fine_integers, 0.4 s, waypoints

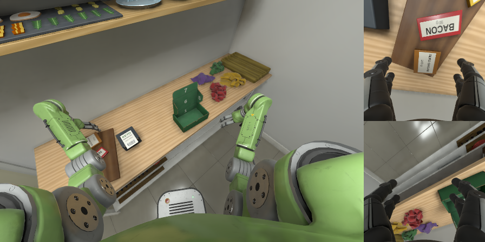R 483 -374 1018, 24 8 -97, 0 100 9, 110, tips 18 -63 147, 18 63 147, -18 63 147, -18 -63 147. L 515 524 1007, 3 6 -100, -65 76 3, 126, tips 19 74 146, 18 -74 147, -18 -74 147, -18 74 147. Base. Camera 104 -6 1661, 56 -8 -83, -13 -99 0
48283,-37389,101797,179,28942,1233,10956,1840,-6271,14668,1842,6285,14666,-1842,6295,14680,-1842,-6311,14665,51537,52428,100652,-10691,29041,730,12610,1870,7379,14639,1842,-7356,14654,-1842,-7401,14672,-1842,7389,14665,0,0,0

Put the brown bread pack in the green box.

48316,-37442,101768,178,28947,1245,10948,1840,-6271,14669,1842,6231,14656,-1842,6288,14687,-1842,-6214,14714,51552,52377,100663,-10688,29035,756,12610,1868,7386,14636,1842,-7364,14648,-1842,-7359,14588,-1842,7382,14671,-460,5447,-617
